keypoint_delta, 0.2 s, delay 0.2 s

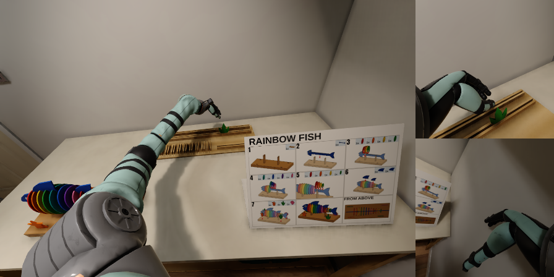R 494 156 39, 0 100 0, 70 0 71, 81, tips 13 -11 103, 18 88 105, 3 89 106. L 1 433 687, 59 81 2, -5 6 -100, 10, tips 13 -28 104, 17 -51 105, 3 -51 105. Base. Head 45 33. Camera 1334, -8 64 76, 99 12 0

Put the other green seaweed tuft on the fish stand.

R500500500t500500499i500501500m500499500 L499553495505498505499499514t500501500m500500500 B500500500 E500500
